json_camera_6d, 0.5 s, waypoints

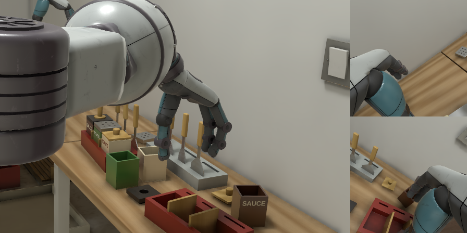R 24 60 1010, -7 96 28, 86 -9 51, 80, tips 22 7 153, 30 107 154, 6 107 155. L -370 -243 1605, -7 96 29, -90 7 -43, 119, tips 21 14 152, 30 -130 154, 6 -130 154. Base. Camera 516, 7 -96 -29
{"right": {"position": [0.024, 0.060, 1.010], "rotation": [-0.512, -0.275, 0.814, 0.856, -0.090, 0.508], "gripper": 0.080, "thumb": [0.022, 0.007, 0.153], "index": [0.030, 0.107, 0.154], "middle": [0.006, 0.107, 0.155]}, "left": {"position": [-0.370, -0.243, 1.605], "rotation": [0.434, 0.286, -0.854, -0.898, 0.067, -0.435], "gripper": 0.119, "thumb": [0.021, 0.014, 0.152], "index": [0.030, -0.130, 0.154], "middle": [0.006, -0.130, 0.154]}, "base": [0.000, 0.000, 0.000]}

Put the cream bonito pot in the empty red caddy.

{"right": {"position": [0.010, 0.037, 1.055], "rotation": [-0.729, -0.241, 0.641, 0.681, -0.166, 0.713], "gripper": 0.076, "thumb": [0.022, 0.010, 0.153], "index": [0.030, 0.106, 0.154], "middle": [0.006, 0.106, 0.154]}, "left": {"position": [-0.370, -0.243, 1.605], "rotation": [0.435, 0.285, -0.854, -0.898, 0.067, -0.434], "gripper": 0.119, "thumb": [0.021, 0.014, 0.152], "index": [0.030, -0.130, 0.154], "middle": [0.006, -0.130, 0.154]}, "base": [0.000, 0.000, 0.000]}
